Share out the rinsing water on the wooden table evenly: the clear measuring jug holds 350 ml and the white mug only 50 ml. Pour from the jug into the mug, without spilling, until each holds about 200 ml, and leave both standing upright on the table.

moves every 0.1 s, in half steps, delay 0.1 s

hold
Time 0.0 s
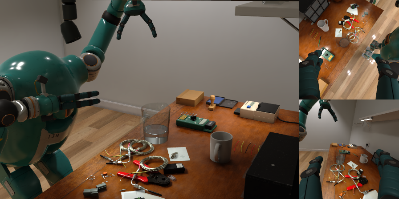C521 R448591489572507569569478431126t500425646i512574647m488574647e368651447 L484562600508590457400506495126t500575645i512426647m488426647e450554677

Lt500502499i500498499m500498499
Lt500510494i500490495m500490495
Lt500519488i500480489m500480489
Lt500523483i500476484m500476484
Lt500518485i500481486m500481486
hold
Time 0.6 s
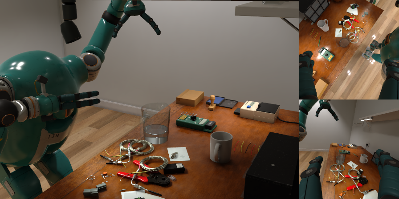C521 R448591489572507569569478431126t500425646i512574647m488574647e368651447 L484562600508590457400506495126t500598630i512403633m488403633e450554677

hold
hold
L500502500500498500500t500499500i500501500m500501500
L498510496500492500500t500491508i500510506m500510506e507510506
L496522491498484501500t500488510i500513508m500513508e513520510
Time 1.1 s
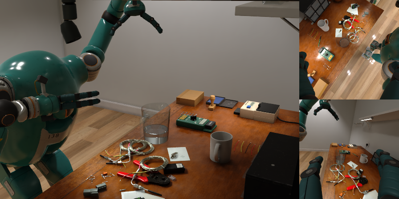C521 R448591489572507569569478431126t500425646i512574647m488574647e368651447 L484563600509590458400506492126t500600627i512403632m488403632e450555677

L499538483495478504500t500488510i500513508m500513508
L505550476492472508500t500490508i500504503m500504503e501520513
L511552469487474516500t500497503i500504503m500504503e517524510
L518552466484480524500t500496503
L526550463485488530500t500495503i500506503m500506503
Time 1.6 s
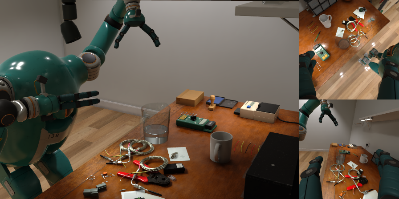C521 R448591489572507569569478431126t500425646i512574647m488574647e368651447 L486573594509588453404496472126t500587638i512414639m488414639e452559680

L528546464486492534500t500498501i500501501m500501501
L532542462489494535500t500494503i500505502m500505502
L532538462489496535500t500501500i500499500m500499500
L532540458493494535500
L531540456497492534500
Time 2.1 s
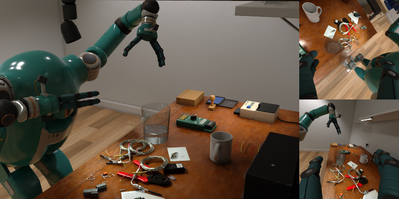C521 R448591489572507569569478431126t500425646i512574647m488574647e368651447 L494586583483581444414460468126t500584640i512417641m488417641e468566675

L530544452503486532500t500501499
L524544450508478525500
L516542456513472514500
L506536463516470506500
L498530470517468499500
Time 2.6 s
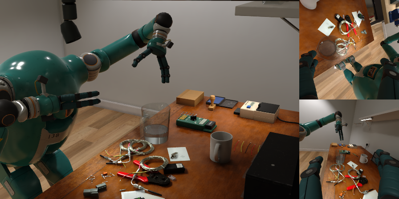C521 R448591489572507569569478431126t500425646i512574647m488574647e368651447 L499596572478581446430448451126t500585640i512416641m488416641e485578668

L496526476517466493500
L493524479515466489500
L492522482515468489500
L491520484515468489500
L489520485514468487500
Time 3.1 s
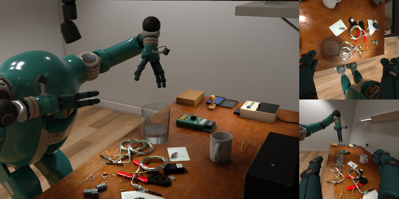C521 R448591489572507569569478431126t500425646i512574647m488574647e368651447 L498603566499589455446462425126t500585639i512416641m488416641e491581661

L487518486512468486500
L486518488512468486500
L486518488513468484500
L486518488513468484500
L486516488511468485500
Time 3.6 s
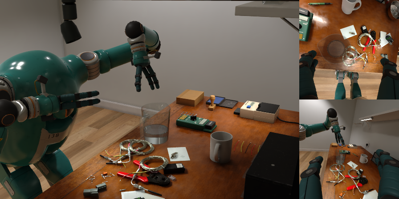C521 R448591489572507569569478431126t500425646i512574647m488574647e368651447 L496609563526592471470479407126t500585639i512416641m488416641e501582647

L487516490511468485500
L485518491511468485500e521482428
L485518491511468485500e515472428
L485516491512468482500e512464425
L485516491512470482500e507466421
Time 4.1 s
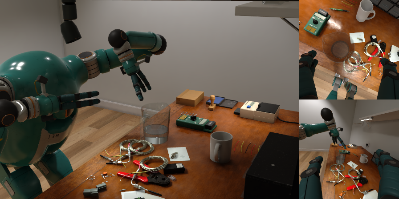C521 R448591489572507569569478431126t500425646i512574647m488574647e368651447 L493613561544589488493490401126t500585639i512416641m488416641e506579631

L486518493510470483500e500464424
L486516493509468481500e493456423
L486516493509468481500e487450423
L486516493510470483500e479448424
L487514495508472483500e477456431
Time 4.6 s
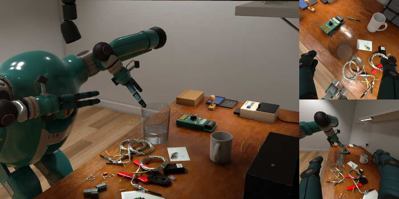C521 R448591489572507569569478431126t500425646i512574647m488574647e368651447 L489617560560579514524499403126t500585639i512416641m488416641e504565607

L489514494506474484500e475462437
L491512495505480487500e477472447
L494508496504484489500e483482460
Le489490479
L498502501
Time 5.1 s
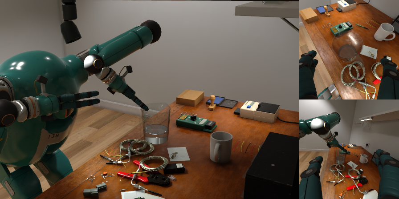C521 R448591489572507569569478431126t500425646i512574647m488574647e368651447 L487620559565571528540500408126t500585639i512416641m488416641e499558594

L500500500500500500500
L500500500
L500502500
L509510505e499496509
L521520513e497488519
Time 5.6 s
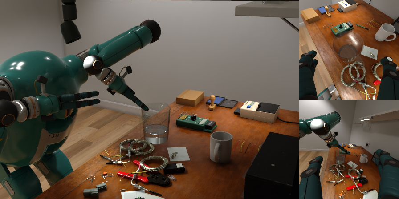C521 R448591489572507569569478431126t500425646i512574647m488574647e368651447 L487620559565571528540500408126t500585639i512416641m488416641e499558594

L530528520e496484526
L538536523e497486529
L540540522e497492523
L537540521e505506522
L533534516500500500500
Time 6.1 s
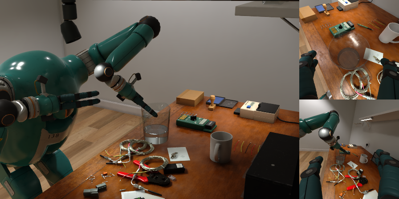C521 R448591489572507569569478431126t500425646i512574647m488574647e368651447 L496629564565571528540500408126t500585639i512416641m488416641e498555600

L527530512
L522526510
L518520507
L516516506
L513514505
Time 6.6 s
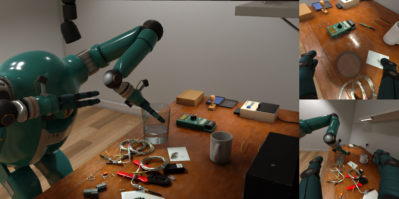C521 R448591489572507569569478431126t500425646i512574647m488574647e368651447 L503636567565571529540500409126t500585639i512416641m488416641e501560605

hold
hold
hold
Li500509505m500509505
Li500513506m500513506
Li500512505m500512505
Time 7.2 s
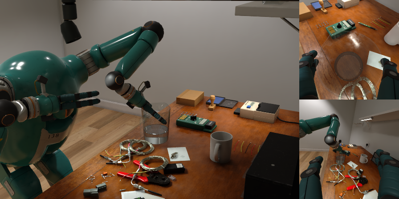C521 R448591489572507569569478431126t500425646i512574647m488574647e368651447 L504637568565571529540500408126t500585639i512420643m488420643e502561606

Li500510502m500510502
Li500513501m500513501
Li500501500m500512500
Li500497500m500512500
Lm500506500
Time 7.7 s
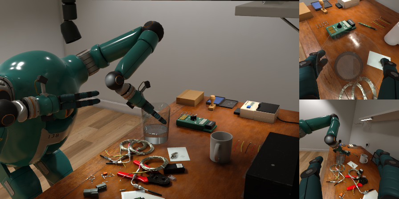C521 R448591489572507569569478431126t500425646i512574647m488574647e368651447 L504637568565571529540500408126t500585640i512431646m488440647e502561606

Lt500483508i500513502m500507502
Lt500471511i500524503m500515502
L500500500t500463510i500530502m500524501
Lt500472507m500529501
Li500524502m500530501
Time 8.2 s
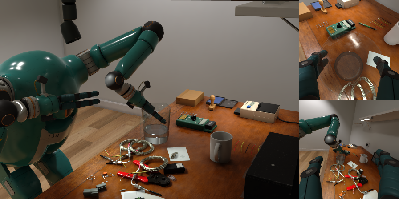C521 R448591489572507569569478431126t500425646i512574647m488574647e368651447 L504637568565570529540500408111t500568646i512439647m488441647e502561606

hold
Lt500478505
hold
hold
L501484497
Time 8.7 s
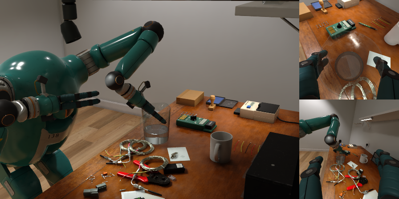C521 R448591489572507569569478431126t500425646i512574647m488574647e368651447 L504637568565571529540500409113t500570646i512440647m488441647e502561606

L504464494
L509440485t500479505i500524502m500531500
L511426476498500501500e480462515
L523428457494498502500e482466510
L536438441491500504500e488480498
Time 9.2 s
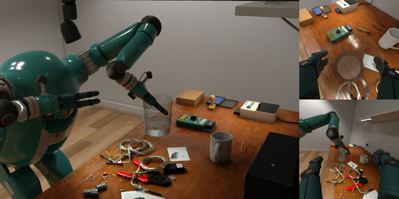C521 R448591489572507569569478431126t500425646i512574647m488574647e368651447 L506625564564572528541500409112t500570646i512440647m488441647e499555609

L544458429490500507500e496494486
L549472422486500508500e499502477
L550482420486500508500e503508471
L552482419483500507500t500480505i500525502e502508469
L553484421482502510500
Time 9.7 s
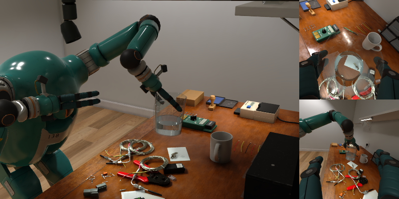C521 R448591489572507569569478431126t500425646i512574647m488574647e368651447 L520616542557580519542492410113t500571646i512440647m488442648e498554602

L553488425481502510500
L552492432477500512500
L548498445476500515500
L546502454474502515500
L542504460474502515500t500481505
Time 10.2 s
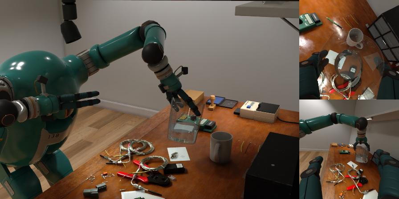C521 R448591489572507569569478431126t500425646i512574647m488574647e368651447 L534616525546588503543480412113t500571645i512441648m488442648e500560597

L541504463472500516500
L541504463472500516500
L540504466474500515500
L537504469476500515500
L531502471479500511500
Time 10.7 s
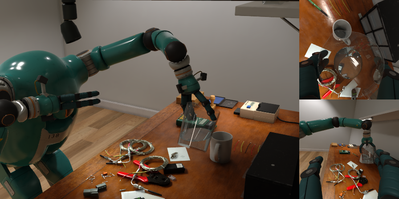C521 R448591489572507569569478431126t500425646i512574647m488574647e368651447 L544618515533593482547467418113t500572645i512441648m488442648e503568596

L528502475481500510500
L523502477482500510500
L521502482486500508500t500482505i500525502
L514500487490500507500
L509498492492500506500
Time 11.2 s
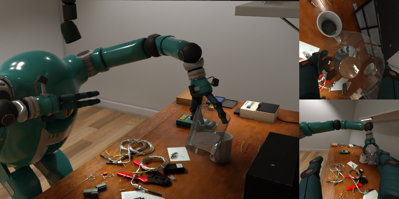C521 R448591489572507569569478431126t500425646i512574647m488574647e368651447 L550619509526592471550461423113t500572645i512441648m488443648e504572594

L505496496
L502498499496500500500
hold
L501496502498500501500
L498496501
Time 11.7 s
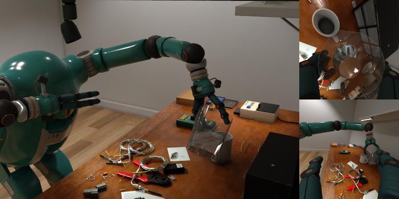C521 R448591489572507569569478431126t500425646i512574647m488574647e368651447 L551619508525591468551459424113t500572645i512441648m488443648e505574594

hold
hold
hold
L500496500
hold
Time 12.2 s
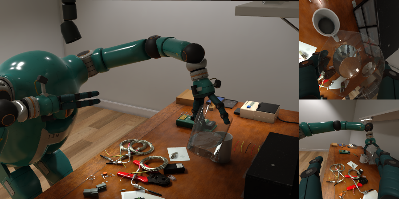C521 R448591489572507569569478431126t500425646i512574647m488574647e368651447 L551619508525591468551459424113t500572645i512441648m488443648e505574594

hold
Li500526502m500530500
hold
hold
hold
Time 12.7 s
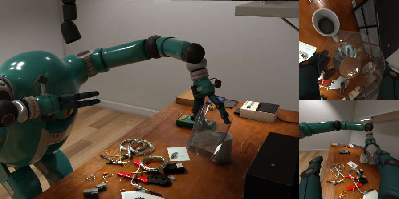C521 R448591489572507569569478431126t500425646i512574647m488574647e368651447 L551619508525591468551459424113t500573645i512442648m488443648e505574594

hold
hold
hold
hold
hold
